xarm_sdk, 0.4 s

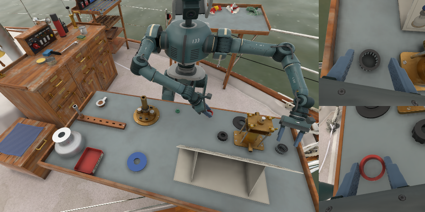R 377 205 950, -11 66 -75, 98 17 1, 44. L 495 591 961, 65 -12 -75, -18 -98 0, 63. Base. Camera 1048 118 1724, -63 -21 -75, -26 96 -5
right.set_servo_cartesian([377.3, 205.2, 949.7, 179.2, -41.6, 100.6])
right.set_gripper_position(339)
left.set_servo_cartesian([494.6, 591.3, 961.0, -179.7, -41.6, -10.7])
left.set_gripper_position(488)
base.move(0.0, 0.0, 0.0)

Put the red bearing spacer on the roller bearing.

right.set_servo_cartesian([391.6, 120.1, 995.8, 179.6, -41.5, 100.3])
right.set_gripper_position(275)
left.set_servo_cartesian([494.5, 591.2, 961.2, -179.6, -41.6, -10.7])
base.move(0.0, -0.2, 0.0)
